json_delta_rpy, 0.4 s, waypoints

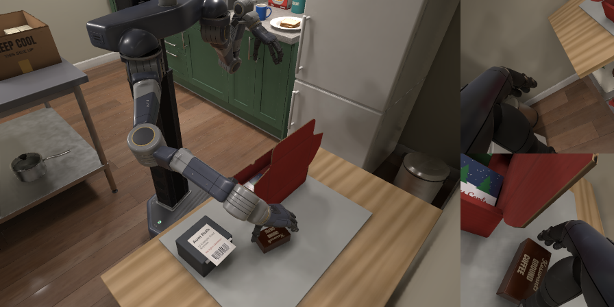R 615 -340 858, 0 1 -100, 52 86 0, 96, tips 15 -12 123, 21 106 124, 4 106 125, -13 107 122, -28 104 102. L 267 323 1059, 14 -3 -99, -98 16 -14, 96, tips 15 11 123, 21 -105 125, 4 -105 125, -13 -105 122, -28 -103 103. Base. Camera 793 -863 1618, -39 65 -65, 86 51 -1

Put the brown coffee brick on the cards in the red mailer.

{"right": {"position": {"x": 1.4, "y": 0.9, "z": -26.7}, "rotation": {"roll": -0.1, "pitch": 0.0, "yaw": 0.0}, "thumb": {"thumb_x": 0.1, "thumb_y": -0.2, "thumb_z": 0.4}, "index": {"index_x": -0.1, "index_y": 0.0, "index_z": 0.2}, "middle": {"middle_x": 0.0, "middle_y": 0.2, "middle_z": 0.0}, "ring": {"ring_x": 0.0, "ring_y": 0.2, "ring_z": 0.0}, "little": {"little_x": 0.1, "little_y": 0.2, "little_z": 0.0}}, "left": {"position": {"x": 0.1, "y": 0.1, "z": -0.1}, "rotation": {"roll": -0.1, "pitch": 0.0, "yaw": 0.0}, "thumb": {"thumb_x": 0.0, "thumb_y": -0.4, "thumb_z": 0.8}, "index": {"index_x": 0.0, "index_y": -0.6, "index_z": -0.6}, "middle": {"middle_x": 0.0, "middle_y": 0.2, "middle_z": 0.0}, "little": {"little_x": 0.4, "little_y": -0.8, "little_z": -0.5}}, "base": {"forward": -0.1, "left": -0.1, "turn_left": 0.0}}
